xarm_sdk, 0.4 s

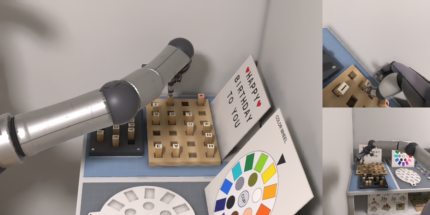R 649 -69 71, 0 -1 -100, 63 77 -1, 14, tips 13 20 105, 13 58 106, 5 37 62, -8 34 55. Base. Camera -194 -986 927, 53 60 -60, 77 -64 4
arm.set_servo_cartesian([648.7, -69.0, 71.5, -179.6, 0.0, 140.7])
arm.set_gripper_position(151)
arm.move_thumb(13.0, 20.4, 104.7)
arm.move_index(13.1, 58.0, 105.5)
arm.move_middle(5.4, 36.5, 61.8)
arm.move_ring(-8.2, 33.7, 55.0)
base.move(0.0, 0.0, 0.0)

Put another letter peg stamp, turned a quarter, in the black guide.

arm.set_servo_cartesian([653.3, -67.8, 69.5, -180.0, 0.2, 143.2])
arm.set_gripper_position(153)
arm.move_thumb(13.2, 20.2, 104.7)
arm.move_index(13.1, 57.9, 105.5)
arm.move_middle(5.4, 36.7, 61.6)
arm.move_ring(-8.2, 33.7, 54.7)
base.move(0.1, 0.0, 0.0)
